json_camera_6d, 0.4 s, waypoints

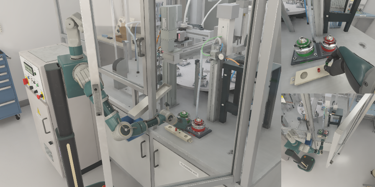R 265 228 1757, 3 57 82, 100 -9 2, 0, tips 15 37 124, 16 57 125, 7 44 65, -9 41 58, -21 40 52. Base. Camera 1034, -5 -90 -43
{"arm": {"position": [0.265, 0.228, 1.757], "rotation": [-0.084, -0.816, 0.572, 0.996, -0.088, 0.021], "gripper": 0.000, "thumb": [0.015, 0.037, 0.124], "index": [0.016, 0.057, 0.125], "middle": [0.007, 0.044, 0.065], "ring": [-0.009, 0.041, 0.058], "little": [-0.021, 0.040, 0.052]}, "base": [0.000, 0.000, 0.000]}

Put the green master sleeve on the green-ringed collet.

{"arm": {"position": [0.272, 0.157, 1.759], "rotation": [-0.068, -0.821, 0.566, 0.997, -0.078, 0.007], "gripper": 0.000, "thumb": [0.017, 0.053, 0.118], "index": [0.019, 0.042, 0.119], "middle": [0.007, 0.044, 0.063], "ring": [-0.010, 0.043, 0.056], "little": [-0.021, 0.041, 0.052]}, "base": [0.000, 0.000, 0.000]}
